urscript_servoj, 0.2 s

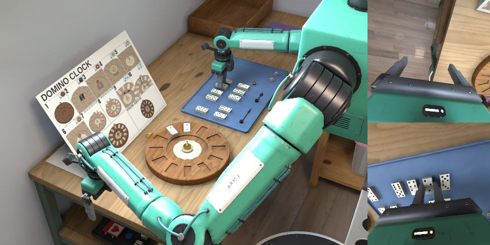R joints 26 37 -31 75 43 -85 14, 591 -408 32, 0 0 -100, -1 -100 0, 23. L joints 26 42 -28 89 48 -95 20, 575 401 122, 0 0 -100, 0 -100 0, 110. Torso joints 776. Base. Camera -80 1058 1155, 39 -66 -64, -87 -49 -2
servoj([0.4505, 0.6441, -0.5337, 1.3107, 0.7589, -1.4805, 0.2511]) # right
rq_move(202) # right
servoj([0.4520, 0.7353, -0.4855, 1.5546, 0.8348, -1.6633, 0.3432]) # left
rq_move(0) # left
set_torso([0.776])
set_base([0.000, 0.000, 0.0000])

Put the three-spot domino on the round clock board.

servoj([0.4552, 0.6679, -0.5152, 1.3929, 0.7746, -1.5522, 0.3011]) # right
rq_move(220) # right
set_base([0.000, 0.000, 0.0001])
